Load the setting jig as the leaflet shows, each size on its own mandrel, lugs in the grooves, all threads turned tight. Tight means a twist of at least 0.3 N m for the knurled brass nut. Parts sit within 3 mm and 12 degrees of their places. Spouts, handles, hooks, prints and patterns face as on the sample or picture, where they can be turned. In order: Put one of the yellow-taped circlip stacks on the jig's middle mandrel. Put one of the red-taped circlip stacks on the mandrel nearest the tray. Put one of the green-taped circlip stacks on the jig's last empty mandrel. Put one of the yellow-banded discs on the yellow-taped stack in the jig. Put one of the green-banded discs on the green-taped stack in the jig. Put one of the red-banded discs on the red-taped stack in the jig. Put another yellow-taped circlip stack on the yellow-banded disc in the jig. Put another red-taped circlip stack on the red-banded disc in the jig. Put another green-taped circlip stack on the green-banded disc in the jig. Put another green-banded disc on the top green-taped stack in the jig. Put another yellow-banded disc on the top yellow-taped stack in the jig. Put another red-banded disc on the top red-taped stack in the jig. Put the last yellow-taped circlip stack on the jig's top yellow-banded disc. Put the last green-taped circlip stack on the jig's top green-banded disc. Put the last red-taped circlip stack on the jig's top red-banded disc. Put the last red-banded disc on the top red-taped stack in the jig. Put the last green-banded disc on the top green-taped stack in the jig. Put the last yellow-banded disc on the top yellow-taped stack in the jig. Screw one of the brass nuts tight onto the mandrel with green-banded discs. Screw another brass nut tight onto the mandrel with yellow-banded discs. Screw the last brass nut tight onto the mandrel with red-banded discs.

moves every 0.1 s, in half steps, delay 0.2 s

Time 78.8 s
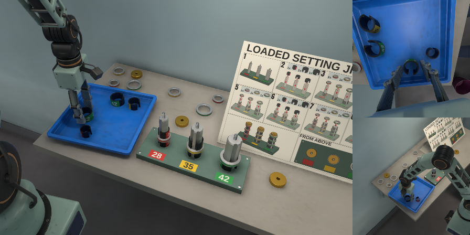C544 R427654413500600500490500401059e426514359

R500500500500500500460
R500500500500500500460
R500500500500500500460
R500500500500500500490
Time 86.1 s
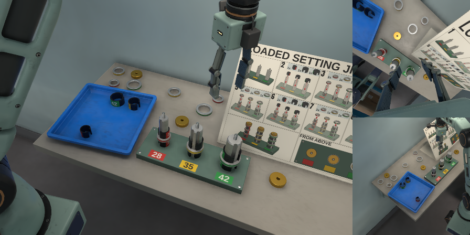C544 R531607393500600500588500548068e466512335

R478504603502534501500
R480516593503530499500
R484532579503526499500
R489554554503518499500
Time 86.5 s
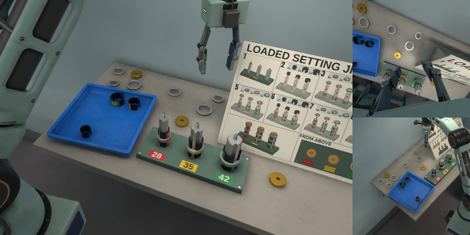C544 R526608415500600499597501524068e468520349

R494572529501510498500
R498584511
R501590503
R503592499502500501500
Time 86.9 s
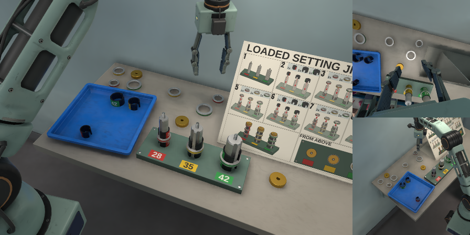C544 R523621425500600499599500512068e469528358

R501588498
R500582500
R500572500
R502552501
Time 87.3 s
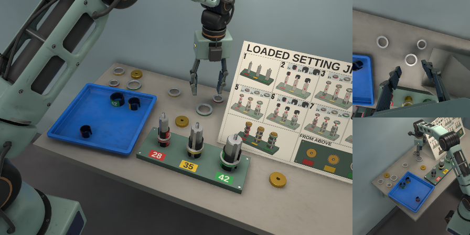C544 R523641425500600500599500512068e473534362

R500532500
R499518497
R500510500
hold
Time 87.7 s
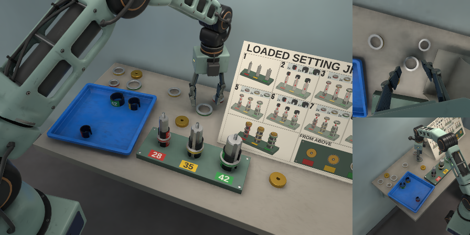C544 R523651425500600500599500512068e475539364

hold
R500500500
hold
R500502500
R500510500
R500518500
R500524500
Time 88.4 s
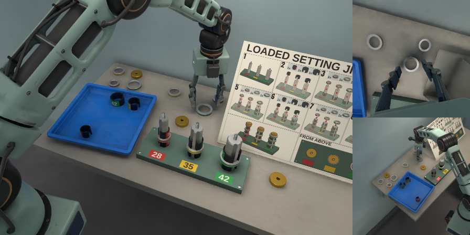C544 R524652425500600500599500512068e475539365

R500524500
R500518500
R500510500
hold
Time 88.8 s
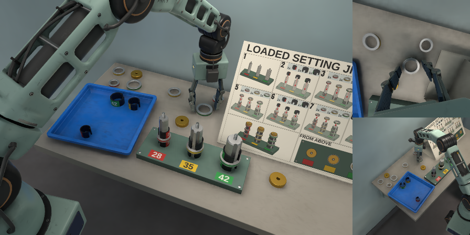C544 R524657425500600500599500512068e476542366

R500502500
R500500500500500500460
R500500500500500500460
R500500500500500500460
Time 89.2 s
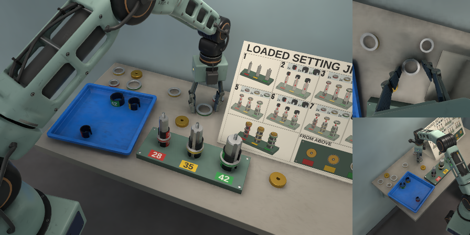C544 R524658425500600500599500512068e476542366

R500500500500500500460
R500500500500500500490
R500500500500500500490
R500500500500500500490
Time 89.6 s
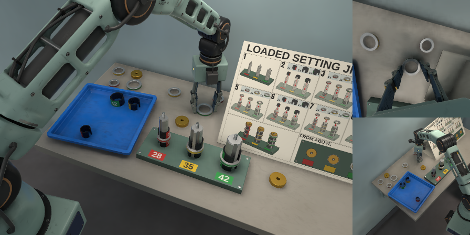C544 R524658425500600500599500512055e476542366

hold
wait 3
R500490500
R498476499
R498450499
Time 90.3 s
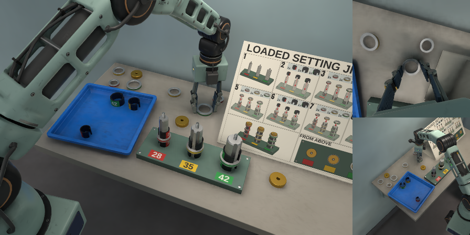C544 R524658425500600500599500512055e476542366

R500428500
R500412500
R500406500
R500402500
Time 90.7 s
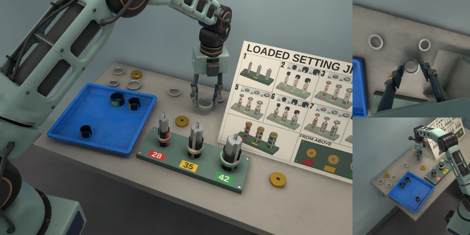C544 R523648425500600500599500512055e474537364

R500400496
R504408481
R508416463
R513434438
